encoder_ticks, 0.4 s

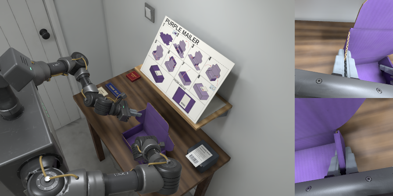R joints 74 16 -116 97 -48 -50 -23, 547 -103 25, 55 4 -83, 9 -100 0, 9. L joints 59 35 -107 121 32 -71 -115, 541 111 156, 82 -23 -53, -24 -97 4, 2. Torso joints 815. Base. Camera 181 -644 1212, 32 59 -74, 88 -48 0
2888,2230,733,3147,1497,1474,1782,9,2723,2445,834,3423,2417,1240,740,2,815,0,0,2048

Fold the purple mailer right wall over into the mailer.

2890,2228,700,3154,1555,1442,1758,0,2922,2242,496,3385,2750,1012,824,0,814,0,0,2048
